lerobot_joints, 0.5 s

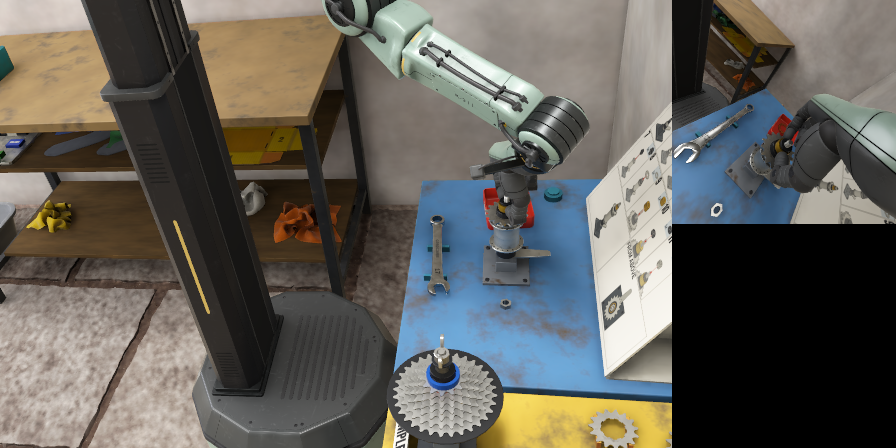R joints 37 46 28 26 -105 -139, 546 -257 950, -1 4 -100, -21 98 4, 12, tips 22 33 129, 24 76 131, 8 53 89, -13 48 80. Torso joints 839. Base. Camera 491 -1179 1679, -20 76 -62, 98 14 -14
{"j1.pos": 36.7, "j2.pos": 46.5, "j3.pos": 28.1, "j4.pos": 25.6, "j5.pos": -104.7, "j6.pos": -139.1, "grip.pos": 10, "thumb_x.pos": 22.1, "thumb_y.pos": 33.4, "thumb_z.pos": 129.1, "index_x.pos": 23.7, "index_y.pos": 76.3, "index_z.pos": 130.8, "middle_x.pos": 8.3, "middle_y.pos": 52.6, "middle_z.pos": 89.1, "ring_x.pos": -13.4, "ring_y.pos": 48.4, "ring_z.pos": 79.8, "t1.pos": 838.8, "forward.pos": 0.0, "left.pos": 0.0, "turn_left.pos": 0.0}

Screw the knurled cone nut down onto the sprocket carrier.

{"j1.pos": 41.0, "j2.pos": 33.7, "j3.pos": 52.2, "j4.pos": 36.0, "j5.pos": -102.0, "j6.pos": -111.9, "grip.pos": 0, "thumb_x.pos": 25.1, "thumb_y.pos": 56.7, "thumb_z.pos": 118.3, "index_x.pos": 28.2, "index_y.pos": 54.8, "index_z.pos": 119.9, "middle_x.pos": 8.3, "middle_y.pos": 52.7, "middle_z.pos": 81.9, "ring_x.pos": -13.4, "ring_y.pos": 48.4, "ring_z.pos": 74.0, "t1.pos": 838.8, "forward.pos": -0.1, "left.pos": 0.0, "turn_left.pos": 0.0}
